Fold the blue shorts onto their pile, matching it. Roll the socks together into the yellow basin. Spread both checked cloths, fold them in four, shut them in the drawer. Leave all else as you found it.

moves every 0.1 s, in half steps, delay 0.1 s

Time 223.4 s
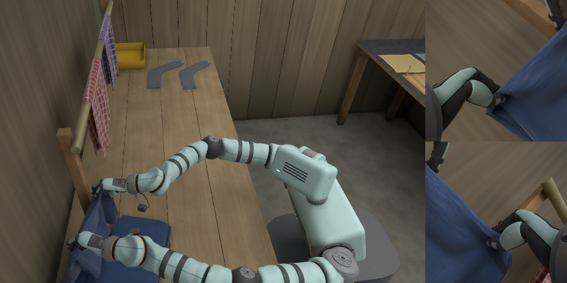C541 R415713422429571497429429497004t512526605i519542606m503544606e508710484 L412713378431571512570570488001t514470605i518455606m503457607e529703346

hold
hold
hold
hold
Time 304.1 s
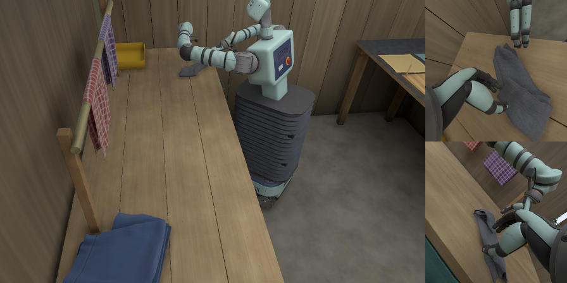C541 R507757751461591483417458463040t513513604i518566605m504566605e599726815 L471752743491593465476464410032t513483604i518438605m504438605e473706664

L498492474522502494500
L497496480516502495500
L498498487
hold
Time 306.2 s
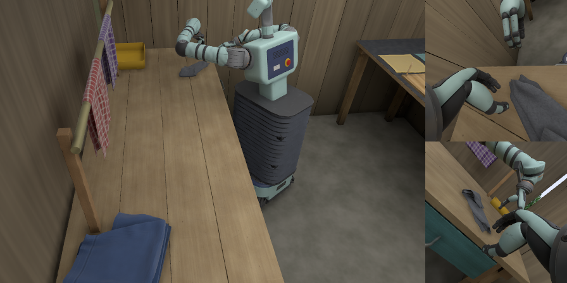C541 R526757772458591493411458486040t513513604i518566605m504566605e632726811 L487751770489598482451479416032t513483604i518438605m504438605e467708688

L507514488507508495500t500502500i500498500m500498500
L509532475514516492500t500504500i500496500m500496500
L509538471515518490500
L510536474516518488500
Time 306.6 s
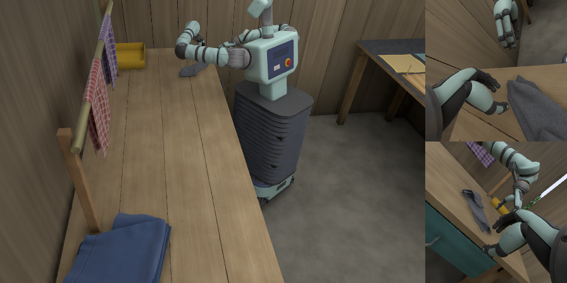C541 R526757772458591493411458486040t513513604i518566605m504566605e632726811 L489755767492599489444486419037t512486604i518436605m504435605e465714682

L510536474516518488500
L509536475513516489500
L506526485508510493500
L504516493
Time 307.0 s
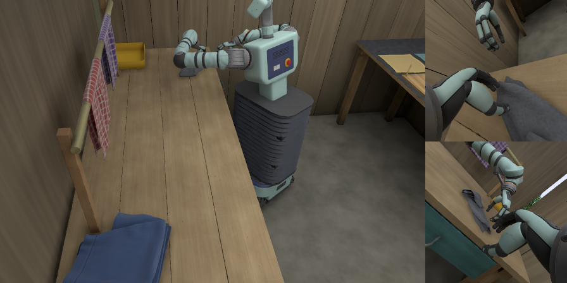C541 R526757772458591493411458486040t513513604i518566605m504566605e632726811 L491763762499600499433499426040t512487604i518435605m504434605e465723675

L501514498
L501516498
L501518498
L501518498
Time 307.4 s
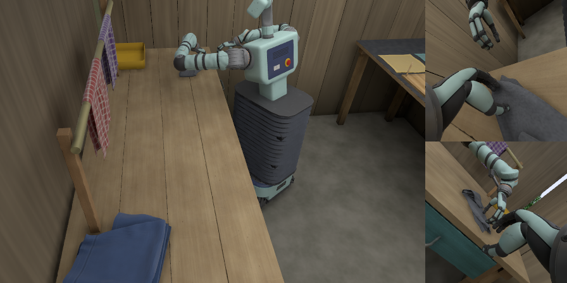C541 R526757772458591493411458486040t513513604i518566605m504566605e632726811 L491766762500600500433500426040t512487604i518435605m504434605e465725674

L503514499
L503510499
hold
hold
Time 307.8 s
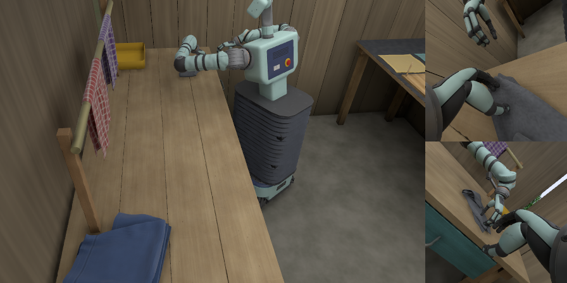C541 R526757772458591493411458486040t513513604i518566605m504566605e632726811 L491769762500600500433500426040t512487604i518435605m504434605e466726674

Lt500496500i500502500m500502500
Lt500494500i500505500m500504500
hold
Lt500495500i500504500m500504500
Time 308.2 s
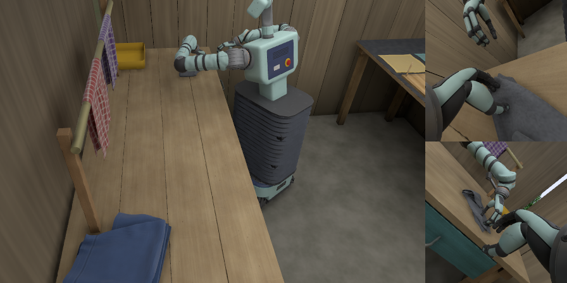C541 R526757772458591493411458486040t513513604i518566605m504566605e632726811 L491769762500600500433500426033t512484604i518438605m504437605e466726674

Lt500496500i500504500m500504500
Lt500496500i500504500m500504500
Lt500496500i500504500m500504500
Lt500495500i500504500m500504501
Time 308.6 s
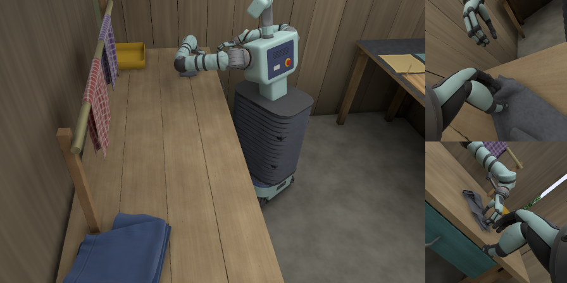C541 R526757772458591493411458486040t513513604i518566605m504566605e632726811 L491769762500600500433500426026t512481605i518442605m504442605e466726674

L500504500i500504500m500504501
Lt500495500i500504500m500504500
Lt500495500i500505500m500505500
Lt500495500i500505500m500505500
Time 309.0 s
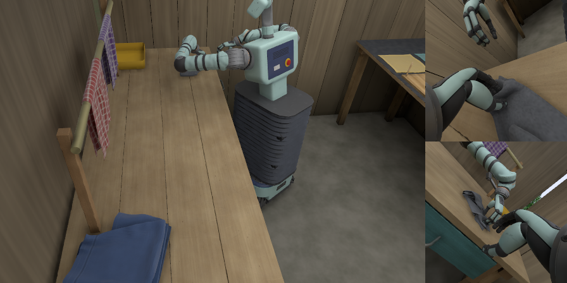C541 R526757772458591493411458486040t513513604i518566605m504566605e632726811 L491769762500600500433500426017t512477605i518447605m504447605e466726675

Lt500494500i500505500m500505500
Lt500494500i500505500m500505500
Lt500493500i500506500m500505500
Lt501492499i500506500m500505500
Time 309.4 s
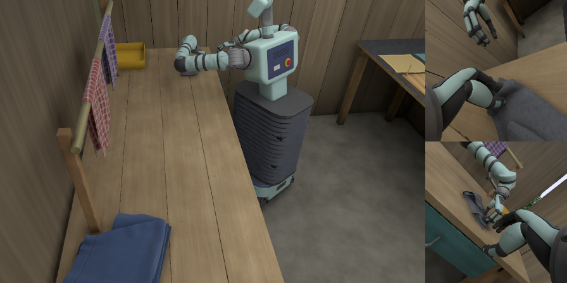C541 R526757772458591493411458486040t513513604i518566605m504566605e632726811 L491769762500600500433500426008t512473605i518452606m504453605e466726675

Lt501491499i500507499m500505500
Lt501496499i500508499m500506500
Li500504499m500506499
Lt501493498i499504499m500502499
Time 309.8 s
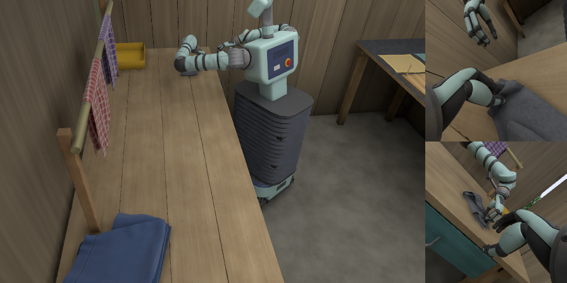C541 R526757772458591493411458486040t513513604i518566605m504566605e632726811 L491769762500600500433500426004t512473606i518456606m504457606e466726675

Lt502477492i498512495m500506496
Lt504464484i497520490m500510494
Lt507456475i497527484m501514491
Lm502514492
Lm503513492
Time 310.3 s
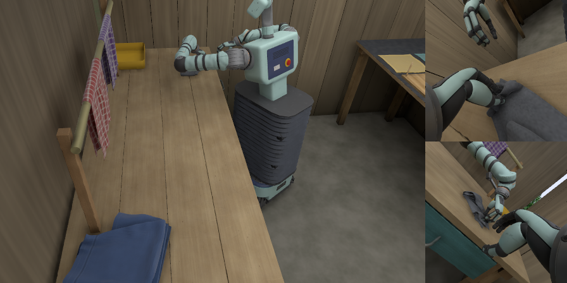C541 R526757772458591493411458486040t513513604i518566605m504566605e632726811 L491769762500600500433500426001t512471606i518456606m502457605e466726675

hold
hold
hold
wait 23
L498492495
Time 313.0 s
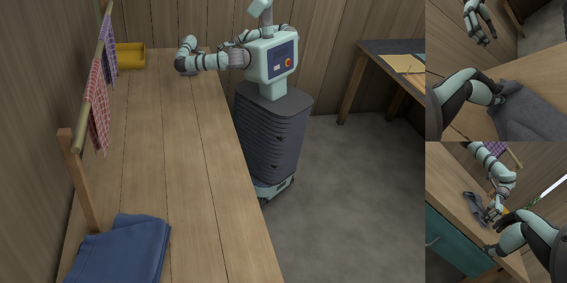C541 R526757772458591493411458486040t513513604i518566605m504566605e632726811 L491769762500600500433500426001t512470606i518456606m504457606e466726675

L494476490500496500500
L489458487500492500500
L486444488500492500500
L485438490500492500500
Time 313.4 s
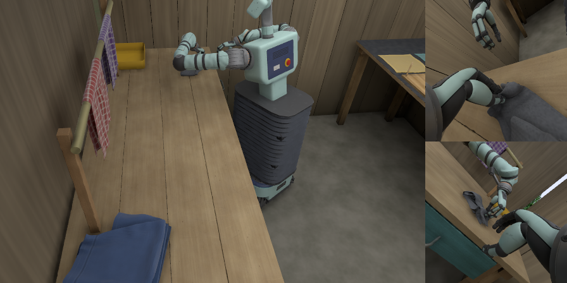C541 R526757772458591493411458486040t513513604i518566605m504566605e632726811 L489761760500600500436500423001t512470606i518456606m504456606e464721672

L485440490500490500500
L484440491500490500500
L483438493500490500500
L484438496500490500500
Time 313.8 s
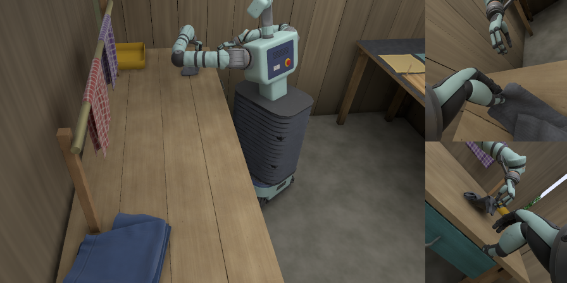C541 R526757772458591493411458486040t513513604i518566605m504566605e632726811 L485747759500600500442500418001t512470606i518456606m504456606e462713669

L485440498500490500500
L483438502500490500500
L480438503500488500500
L482438504500488500500
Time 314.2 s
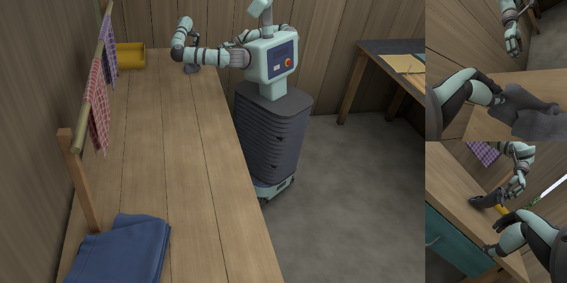C541 R526757772458591493411458486040t513513604i518566605m504566605e632726811 L481734759500600500449500414001t512470606i518456606m504456606e462705669

L483440506500488500500
L483440506500490500500
L482440508500490500500
L481440510500488500500
